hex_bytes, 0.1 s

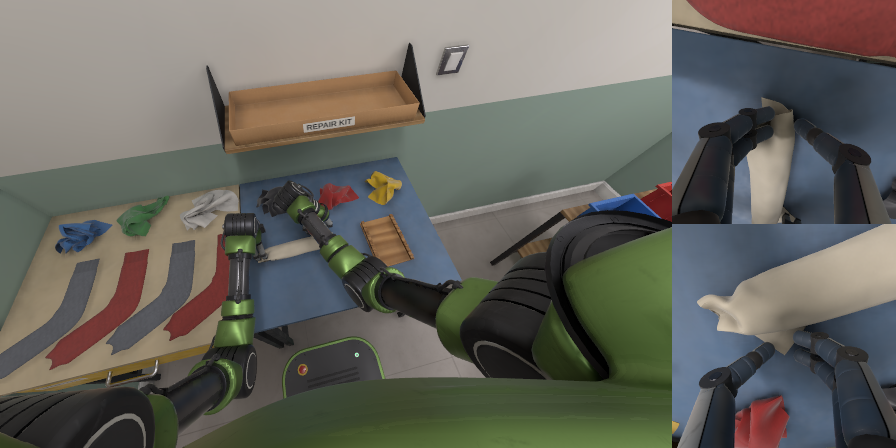R -69 802 469, -1 100 6, -100 -1 -6, 20, tips 0 -19 146, 12 18 147, -12 18 147. L -269 799 376, 4 99 -14, -30 15 94, 21, tips 0 20 146, 12 -19 147, -12 -19 146. Base. Camera 1604, 0 85 52, 100 0 0

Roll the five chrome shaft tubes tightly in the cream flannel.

8017F6802806802807D7A800800800800800800800800800800800800800800800D48800800800800800800800800800800800800
